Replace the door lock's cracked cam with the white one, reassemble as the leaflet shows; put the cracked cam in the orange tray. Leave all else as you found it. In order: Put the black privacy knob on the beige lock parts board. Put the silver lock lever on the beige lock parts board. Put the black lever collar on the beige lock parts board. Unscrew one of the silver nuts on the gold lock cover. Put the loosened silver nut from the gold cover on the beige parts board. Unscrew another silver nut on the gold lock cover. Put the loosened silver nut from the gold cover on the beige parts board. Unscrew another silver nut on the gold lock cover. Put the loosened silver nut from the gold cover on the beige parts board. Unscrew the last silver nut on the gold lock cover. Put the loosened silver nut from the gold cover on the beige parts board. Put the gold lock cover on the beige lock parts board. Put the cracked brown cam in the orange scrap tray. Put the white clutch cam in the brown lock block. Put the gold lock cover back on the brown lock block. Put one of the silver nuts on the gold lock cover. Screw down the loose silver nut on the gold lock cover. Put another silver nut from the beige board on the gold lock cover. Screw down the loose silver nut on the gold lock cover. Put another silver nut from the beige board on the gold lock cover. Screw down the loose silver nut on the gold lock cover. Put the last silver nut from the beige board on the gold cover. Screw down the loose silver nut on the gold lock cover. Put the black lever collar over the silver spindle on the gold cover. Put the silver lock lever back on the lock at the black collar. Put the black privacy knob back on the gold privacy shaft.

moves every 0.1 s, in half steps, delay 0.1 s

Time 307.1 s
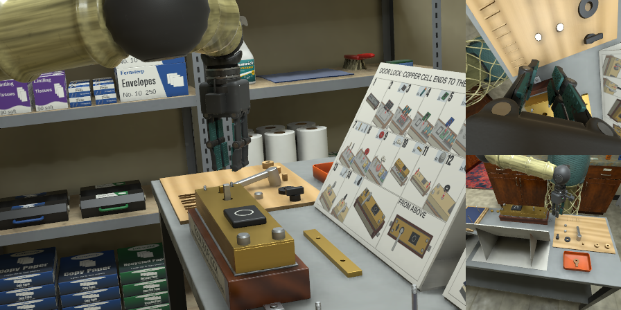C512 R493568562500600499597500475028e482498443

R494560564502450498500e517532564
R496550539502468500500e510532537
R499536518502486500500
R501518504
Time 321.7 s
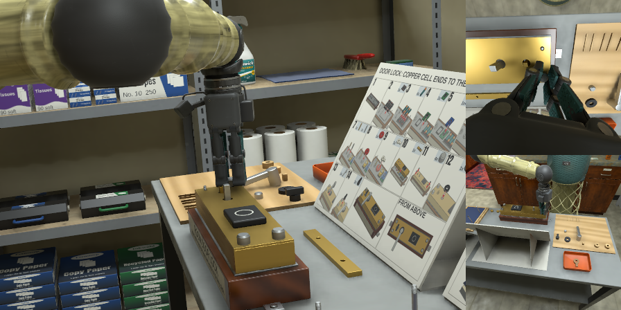C512 R493567533501600500529500596013e471500415

R500504500500602500500e500504502
R500504500500602500500
R500504500500602500500e500506500
R500504500500602500500
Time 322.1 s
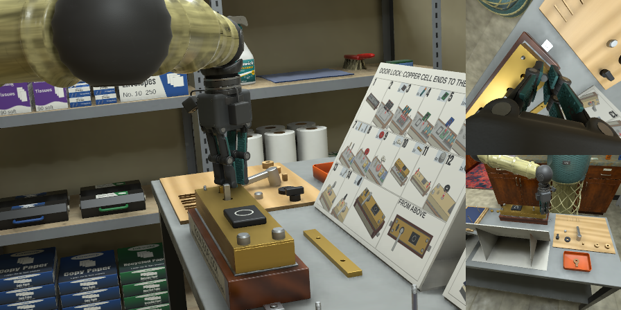C512 R493567533501600500592499540013e471500415

R500504500500602500500e500506500
R500504500500602500500
R500504500500602500500e500506500
R500504500500602500500
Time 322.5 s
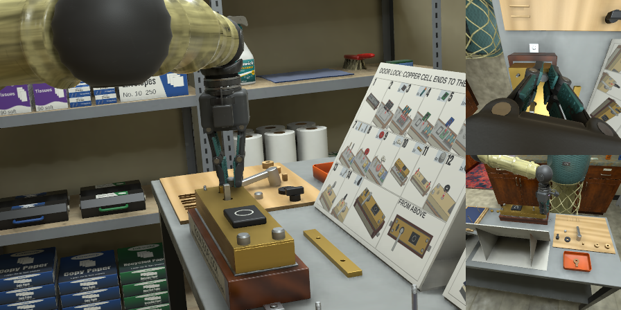C512 R493567533501600500594499466013e471500415

R500504500500602500500e500506500
R500504500500602500500
R500504500500602500500e500506500
R500504500500602500500e500506500
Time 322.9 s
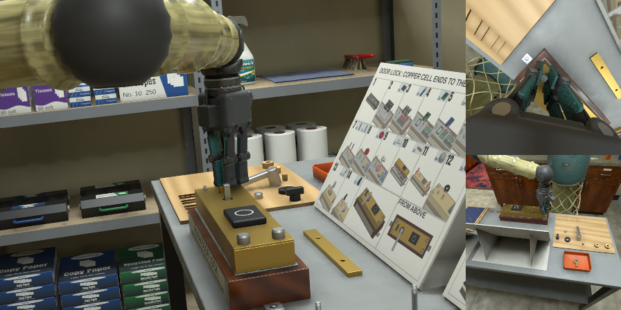C512 R493567533501600500544499410013e471500415

R500502500500602500500e500506500
R500502500500602500500
R500502500500602500500e500502500
R500502500500602500500e500506500
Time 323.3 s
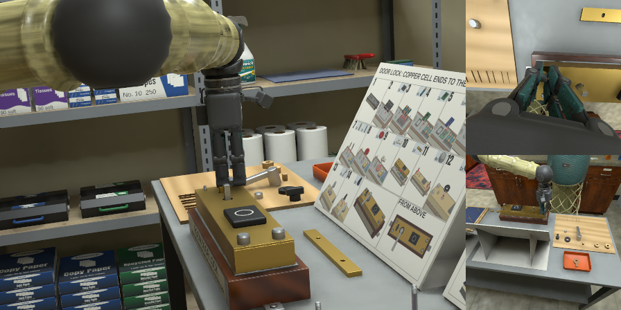C512 R493567533501600500478500402013e471500415

R500502500500602500500e502506500
R500502500500602500500
R500502500500602500500e500500498
R500502500500582500500
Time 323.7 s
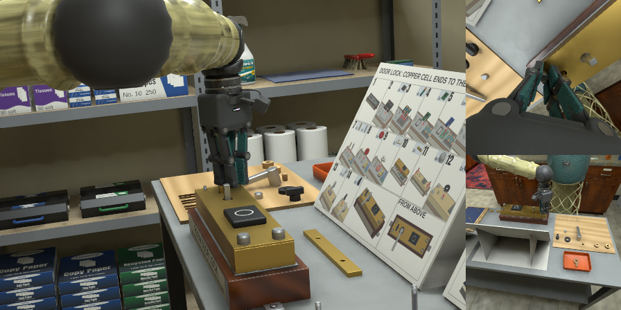C512 R493567533501600500417500444013e471501415

R500502500500542500500
R500502500500512500514
R500500500500498500506
R500498500500476500500e500504500
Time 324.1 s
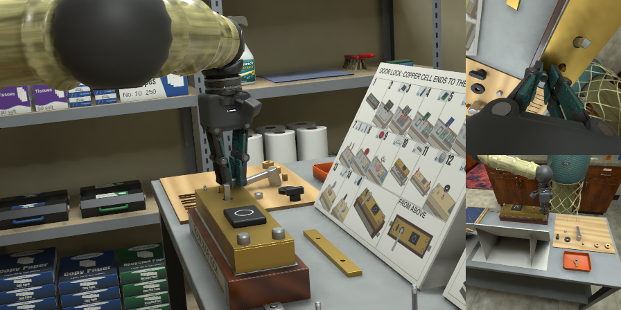C512 R493567533501600500408500460020e471501415

R500496502500438500500e500504500
R500498502500408500500
R498498502500400500500e500500500
R500496502500400500500e500502500
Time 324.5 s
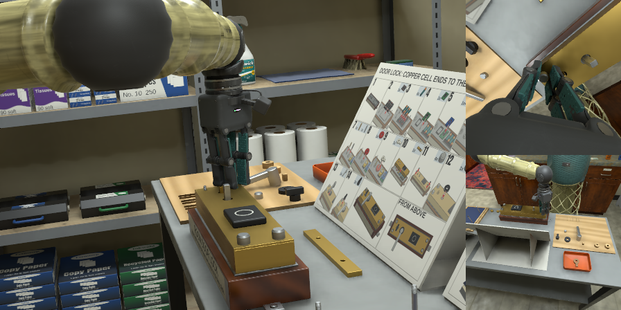C512 R493567533501600500446500416019e471500415

R498502500500398500500
R500500500500398500500e502498500
R500498500500398500500e500502500
R498502500500398500500
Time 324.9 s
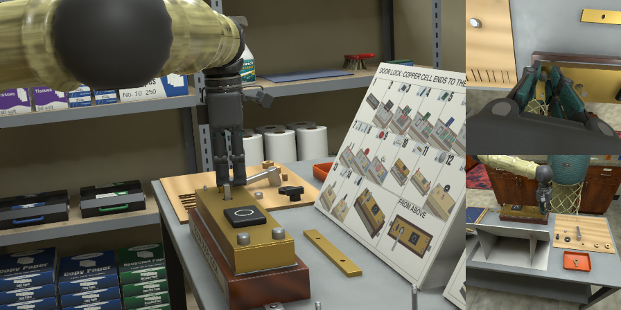C512 R493566533501600500518500402019e471500415

R498502500500398500500e500504498
R502494502500398500500
R498502502500398500500e500500502
R498502502500400500500e500504498
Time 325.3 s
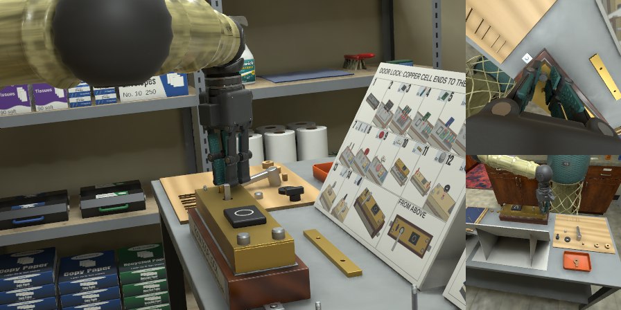C512 R493567533501600500587499450019e471500415

R500498500500398500500e500504498
R502496500500398500500
R498504500500398500500e500502500
R500498502500400500500e500502498
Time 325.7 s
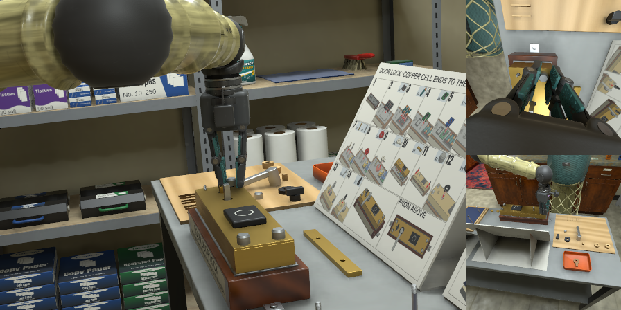C512 R493567533501600500599500515019e471500415

R500500500500400500500e500502500
R498500500500398500500
R500498500500398500500e500498498
R498500502500398500500
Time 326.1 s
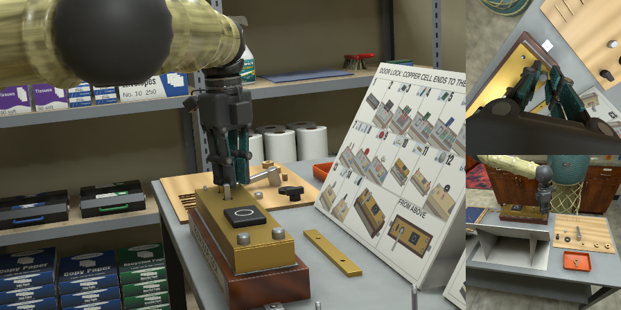C512 R493567533500600500554500584019e471500415

R500500502500400500500e500502498
R500500500500400500500
R500498500500398500500e499504496
R500496500502398500500
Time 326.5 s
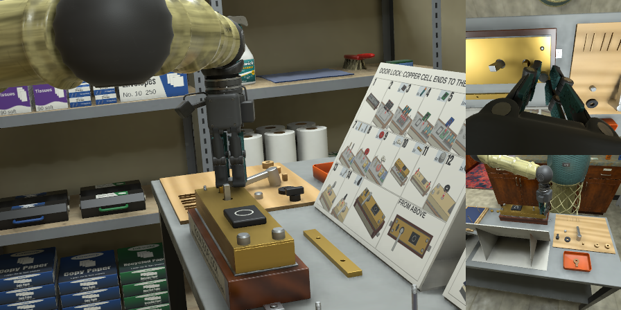C512 R493566533501600500491501600019e471500415

R498502500500398500500e500502498
R498504500500398500500e500506500
R500500502500402500500e500502500
R500500500500434500500
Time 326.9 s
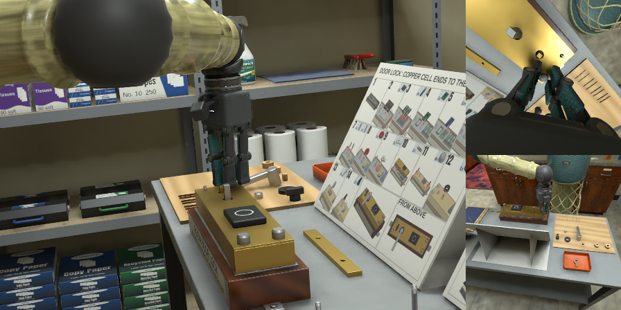C512 R493567533501600500421501561019e471500415

R498498500500474500481
R500496500500494500500
hold
hold
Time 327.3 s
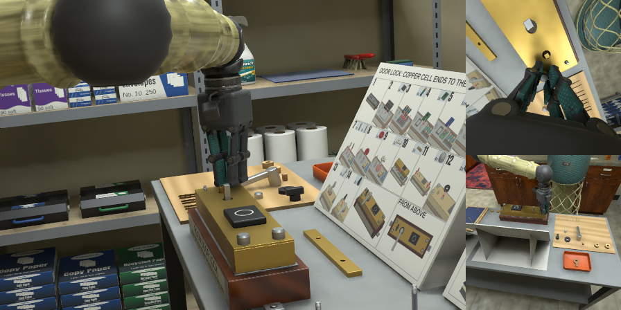C512 R493567533501600500417501556014e471500415

R500500500500504500500
R500500500500534500500e500502500
R500500500500574500500e500504500
R500500500500596500500e500502500
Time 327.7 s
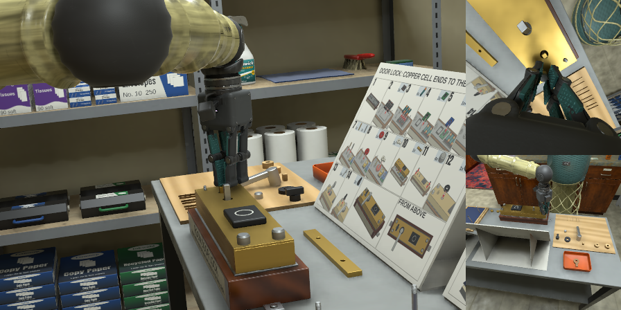C512 R493567533501600500443500582014e471500415

R500500500500602500500e500500500
R500500500500602500500e500500500
R500500500500602500500e500502502
R500500500500602500500
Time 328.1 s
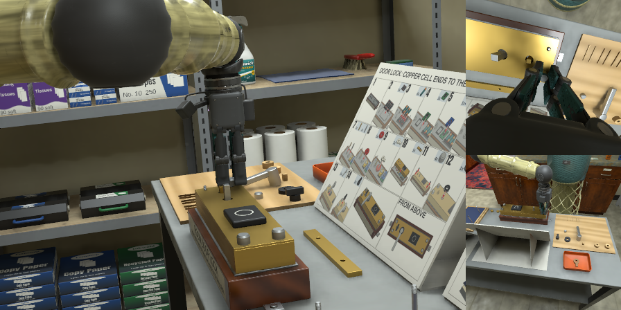C512 R493567533501600500506500600014e471500415

R500500500500602500500e500500502
R500500500500602500500e500504502
R500500500500602500500e500504502
R500500500500602500500e500500502
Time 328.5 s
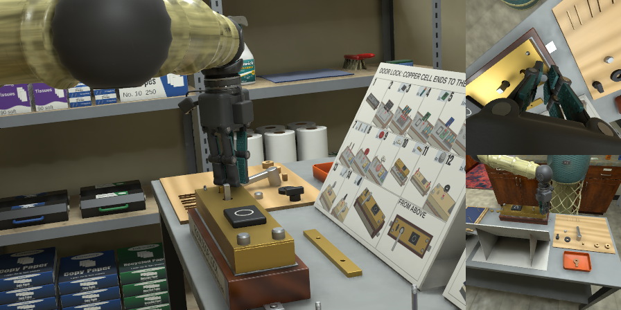C512 R493567533501600500574499568014e471500415

R500500500500602500500e500502502
R500500500500602500500
R500500500500602500500e500500502
R500500500500602500500e500506502
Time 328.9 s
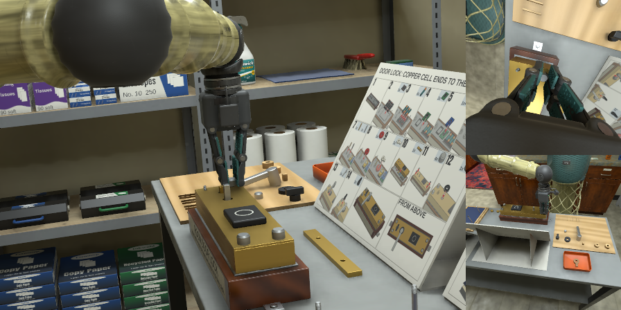C512 R493567533501600500600499498014e471500415

R500500500500602500500
R500500500500602500500e500500502
R500500500500602500500e500506500
R500500500500602500500
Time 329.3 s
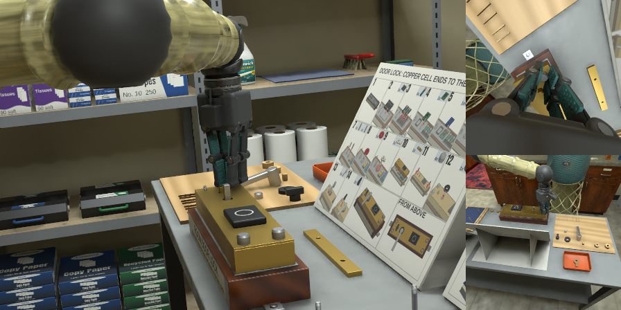C512 R493567533501600500564499423014e471501415

R500500500500602500500e500498502
R500500500500602500500e500506500
R500500500500604500500e500506500
R500500500500604500500
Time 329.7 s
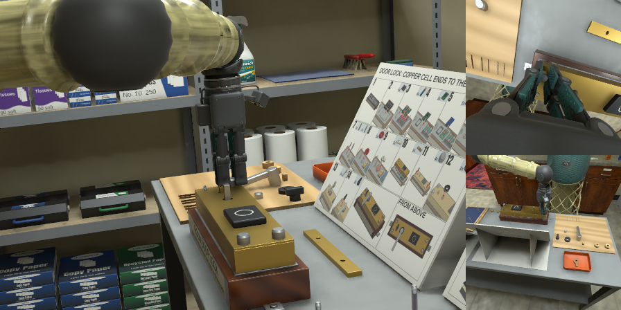C512 R493567533501600500501500400014e471501415

R500500500500602500500e500502500
R500500500500600500500e500506500
R500500500500602500500
R500500500500602500500e500500500
